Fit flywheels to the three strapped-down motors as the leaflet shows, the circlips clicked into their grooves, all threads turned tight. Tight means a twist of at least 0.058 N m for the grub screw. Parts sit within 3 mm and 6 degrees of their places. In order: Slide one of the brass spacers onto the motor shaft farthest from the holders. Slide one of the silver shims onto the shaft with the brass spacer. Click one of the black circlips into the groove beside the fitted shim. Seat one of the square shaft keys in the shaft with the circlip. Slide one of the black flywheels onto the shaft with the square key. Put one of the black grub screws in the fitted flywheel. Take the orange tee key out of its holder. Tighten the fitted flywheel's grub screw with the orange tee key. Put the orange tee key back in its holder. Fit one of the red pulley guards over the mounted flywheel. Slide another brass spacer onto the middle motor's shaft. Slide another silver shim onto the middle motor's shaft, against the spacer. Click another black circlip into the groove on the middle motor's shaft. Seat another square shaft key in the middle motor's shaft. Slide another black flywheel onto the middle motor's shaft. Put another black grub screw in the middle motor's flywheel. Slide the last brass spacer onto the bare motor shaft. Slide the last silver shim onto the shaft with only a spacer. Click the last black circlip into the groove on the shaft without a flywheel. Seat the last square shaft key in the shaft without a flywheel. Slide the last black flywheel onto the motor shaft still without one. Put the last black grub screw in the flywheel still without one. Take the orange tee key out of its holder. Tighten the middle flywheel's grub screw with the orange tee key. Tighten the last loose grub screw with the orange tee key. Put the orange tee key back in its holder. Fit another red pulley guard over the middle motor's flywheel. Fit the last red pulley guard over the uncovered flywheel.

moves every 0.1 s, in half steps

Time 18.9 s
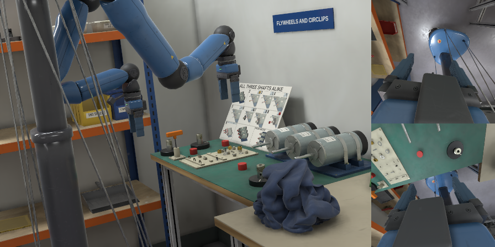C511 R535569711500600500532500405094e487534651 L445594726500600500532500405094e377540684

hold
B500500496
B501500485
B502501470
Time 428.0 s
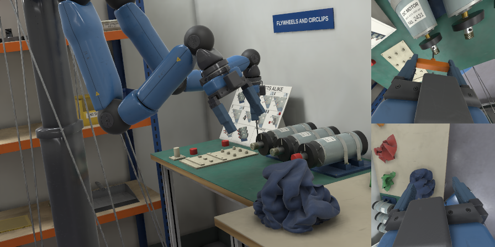C511 R532561556541590484423524440094e447554590 L561594742501600501477501403075e486547716

hold
hold
L502498500500500500500
hold
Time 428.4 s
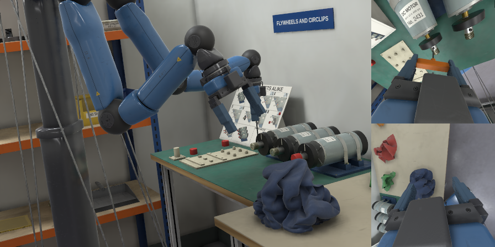C511 R532561556541590483423524440094e447554590 L561595742500600500477500403075e486547716

L500498500500504498500
L500500500500524498500
L500502500500546498500
L502502500500556500500
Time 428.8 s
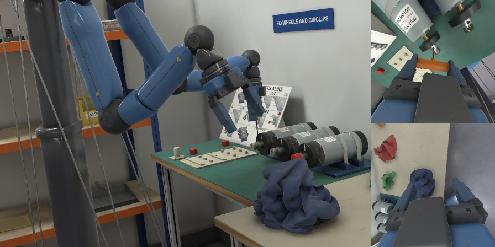C511 R532561556541590483423524440094e447554590 L561595742501600500455500411075e486547716

L502502500500556500500
L500500500500486500500
hold
hold
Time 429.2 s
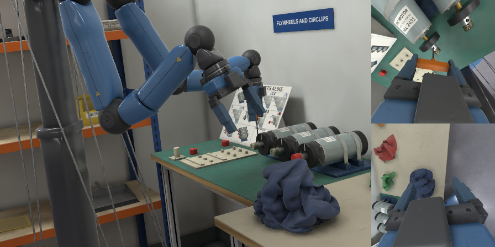C511 R532561556541590483423524440094e447554590 L561595742500600500456500410075e486547716

hold
hold
L498500500500524498500
L498500500502548498500
L498500500502554498500
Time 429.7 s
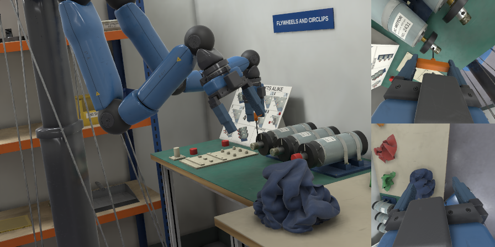C511 R532561556541590483423524440094e447554590 L561595742501600500436501423075e485547716

L500500500500556500500
L500500500500498500500
hold
hold
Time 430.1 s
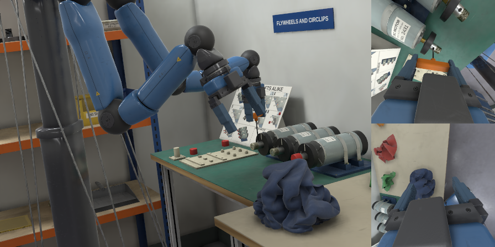C511 R532561556541590483423524440094e447554590 L561595742502600500433501426075e485547716

hold
hold
L500496500500482500500
L500494500500468502500
L500494500500478502500
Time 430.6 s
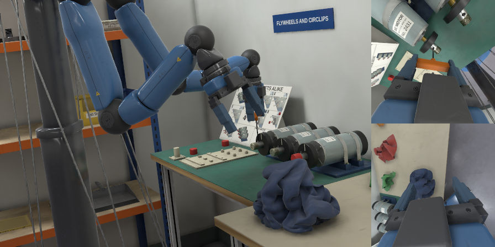C511 R532561556541590483423524440094e447554590 L561594742501600500444501417075e485547716

L500494500500492500500
L498492500
L498492500
hold
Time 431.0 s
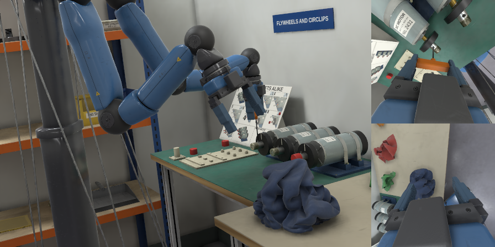C511 R532561556541590483423524440094e447554590 L560593742501600501446501416075e485547716

hold
hold
L496480502500502500500
L488462506500504498500
L463462523502514496500
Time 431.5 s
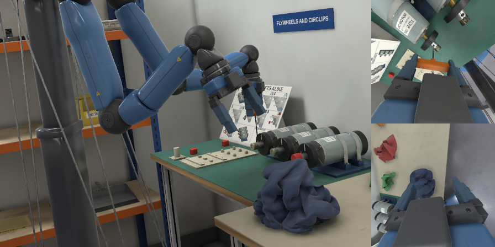C511 R532561556541590483423524440094e447554590 L560589743502600501444501417075e485547716

L433470544504526494500
L416480563506534494500
L408490573508536496500
L407496579508532498500
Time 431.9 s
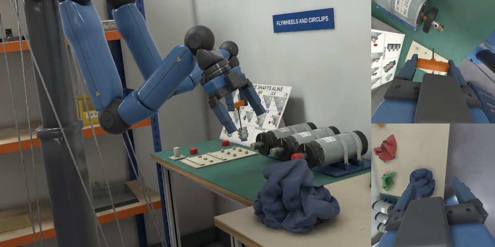C511 R532561556541590484423524440094e447554590 L542584756507600503426508433075e472551717

L409498581508528498500
L409502581508526500500
L407504581508524504500
L407506581508518506500
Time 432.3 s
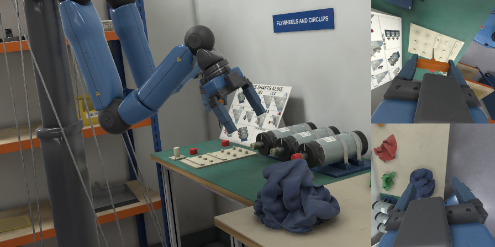C511 R532561556541590484423524440094e447554590 L522584774509599507414511450075e463553717

L407510581506514506500
L407514581502512506500
L409520579498508506500
L413528577496502508500
